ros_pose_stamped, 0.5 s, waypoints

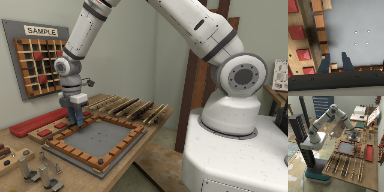R 600 57 68, -1 0 -100, -99 14 1, 30. Base. Camera 163 481 361, 31 -90 -31, -94 -33 1
pose: {position: {x: 0.5999, y: 0.0567, z: 0.0683}, orientation: {x: 0.655, y: -0.755, z: -0.002, w: 0.002}}
gripper: {position: 0.0301}
base: {forward: 0.0000, left: 0.0000, turn_left: 0.000}

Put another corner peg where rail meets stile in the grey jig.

pose: {position: {x: 0.7438, y: -0.0312, z: 0.0677}, orientation: {x: 0.655, y: -0.756, z: 0.001, w: 0.001}}
